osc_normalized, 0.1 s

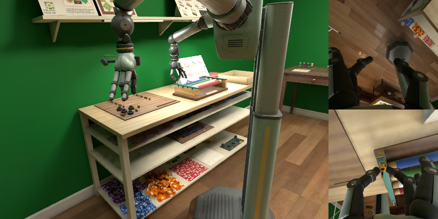R 459 -623 143, -6 1 -100, -67 -74 3, 12, tips 0 -16 145, 23 85 141, 0 14 146, -23 84 142. L 425 367 300, 0 0 -100, 0 -100 0, 50, tips 0 35 145, 23 -98 133, 0 -33 147, -23 -99 133. Base. Camera 92 1072 503, 26 -90 -34, -96 -26 -5

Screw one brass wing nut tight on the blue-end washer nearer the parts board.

[-0.002, -0.005, -0.015, 0.000, 0.000, 0.000, 1.00, 0.000, 0.000, 0.000, 0.000, 0.000, 0.000, 0.000, 0.000, 0.000, 0.000, 0.000, 0.000, 0.000, 0.000, 0.000, 0.000, 0.000, 0.000, 0.21, 0.000, 0.000, 0.000, 0.000, 0.000, 0.000, 0.000, 0.000, 0.000, 0.000, 0.000, 0.000, 0.000, 0.000, 0.000]
